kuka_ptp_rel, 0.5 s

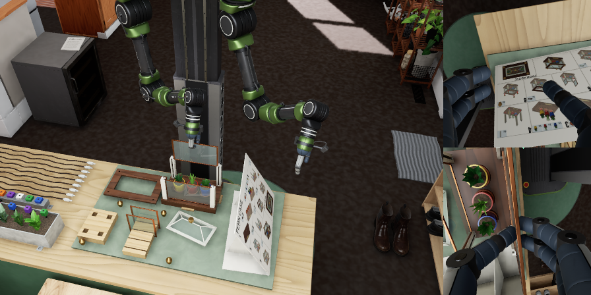R joints -55 5 114 -26 -99 -133, 344 96 1105, -14 0 -99, -99 2 14, 0, tips 0 -7 145, 12 7 146, -12 7 146. L joints 51 18 108 37 -103 131, 436 559 1173, 0 0 -100, 97 -24 0, 59, tips 0 39 145, 12 -38 147, -12 -38 147. Torso joints 825. Base. Camera 1564 462 2301, -71 -14 -69, -21 98 1

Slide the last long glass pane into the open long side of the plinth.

R: PTP_REL {A1 -0.09, A2 -2.02, A3 -4.70, A4 0.28, A5 5.99, A6 3.07}
L: GRIP(59.9)
